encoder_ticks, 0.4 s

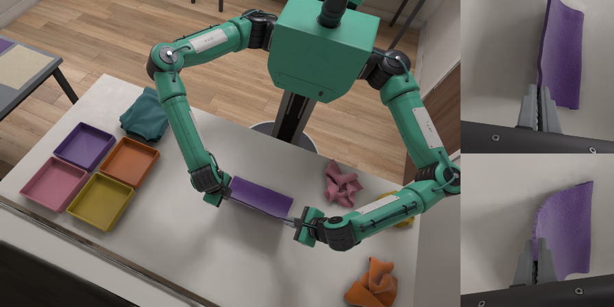R joints 101 26 -120 82 -55 65 -46, 630 -112 112, -21 24 -95, -98 1 22, 3. L joints 77 38 -81 83 113 -74 -47, 635 122 139, -18 -56 -81, -98 1 21, 3. Torso joints 609. Base. Camera 972 13 1049, -47 -17 -86, -40 92 4
3200,2348,682,2977,1419,2792,1523,3,2924,2483,1121,2995,3335,1207,1508,3,609,0,0,2048

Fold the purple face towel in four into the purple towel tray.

3146,2302,697,2849,1432,2830,1460,3,2908,2425,1127,2868,3337,1181,1440,3,609,0,0,2048
